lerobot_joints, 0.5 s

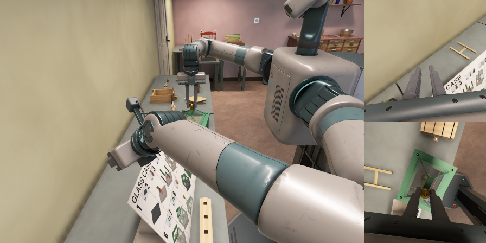R joints 94 53 -84 134 -82 95 168, 441 -234 263, 0 0 -100, -100 -6 0, 25. L joints 118 71 -116 122 -98 39 22, 637 294 347, 63 -44 -64, -57 -82 0, 22. Torso joints 747. Base. Camera 414 752 724, 7 -87 -49, -100 -6 -4
{"right_j1.pos": 94.2, "right_j2.pos": 52.7, "right_j3.pos": -83.5, "right_j4.pos": 133.5, "right_j5.pos": -81.7, "right_j6.pos": 95.3, "right_j7.pos": 168.1, "right_grip.pos": 19, "left_j1.pos": 118.5, "left_j2.pos": 71.2, "left_j3.pos": -115.6, "left_j4.pos": 121.7, "left_j5.pos": -98.5, "left_j6.pos": 38.6, "left_j7.pos": 22.1, "left_grip.pos": 17, "t1.pos": 747.1, "forward.pos": 0.0, "left.pos": 0.0, "turn_left.pos": 0.0}

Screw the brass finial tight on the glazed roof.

{"right_j1.pos": 93.9, "right_j2.pos": 52.8, "right_j3.pos": -83.6, "right_j4.pos": 133.7, "right_j5.pos": -81.9, "right_j6.pos": 95.3, "right_j7.pos": 167.0, "right_grip.pos": 36, "left_j1.pos": 118.5, "left_j2.pos": 71.2, "left_j3.pos": -115.6, "left_j4.pos": 121.8, "left_j5.pos": -98.5, "left_j6.pos": 38.6, "left_j7.pos": 22.1, "left_grip.pos": 17, "t1.pos": 747.1, "forward.pos": -0.1, "left.pos": -0.2, "turn_left.pos": 0.0}
